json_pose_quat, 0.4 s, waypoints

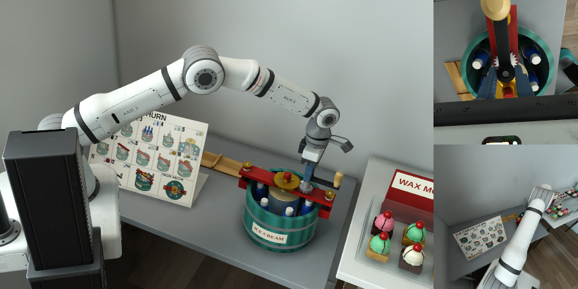R 42 -698 992, 0 0 -100, -79 62 0, 27. Base. Camera -898 -158 1852, 78 -20 -59, -21 -98 6
{"arm": {"position": [0.042, -0.698, 0.992], "rotation": [0.002, 0.437, -0.900, -0.001], "gripper": 0.027}, "base": [0.000, 0.000, 0.000]}

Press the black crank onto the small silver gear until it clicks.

{"arm": {"position": [0.042, -0.698, 0.990], "rotation": [0.002, 0.436, -0.900, -0.001], "gripper": 0.040}}
